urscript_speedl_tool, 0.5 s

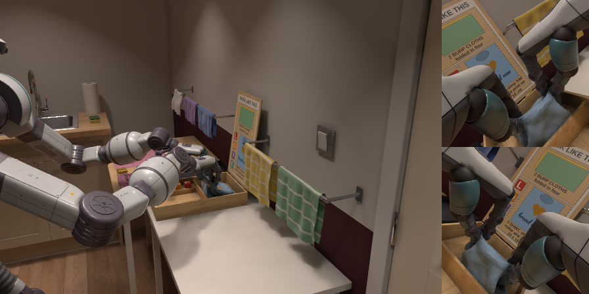R -46 627 1451, 30 90 30, 67 -43 61, 0, tips 22 45 153, 29 64 155, 5 62 154. L -82 623 1540, 43 90 -2, -90 43 4, 0, tips 20 -45 154, 26 -65 155, 6 -64 154. Base. Camera 1543, 0 31 95, 100 1 0

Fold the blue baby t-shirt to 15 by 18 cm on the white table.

speedl(in_tool([0.028, -0.072, -0.007, 0.00, 0.00, 0.00]), a=5) # right
rq_move(255) # right
set_thumb([0.000, 0.000, 0.000]) # right
set_index([0.000, 0.000, 0.000]) # right
set_middle([0.000, 0.000, 0.000]) # right
speedl(in_tool([0.029, 0.072, -0.007, 0.00, 0.00, 0.00]), a=5) # left
rq_move(255) # left
set_thumb([0.000, 0.000, 0.000]) # left
set_index([0.000, 0.000, 0.000]) # left
set_middle([0.000, 0.000, 0.000]) # left
set_base([0.000, 0.000, 0.000])
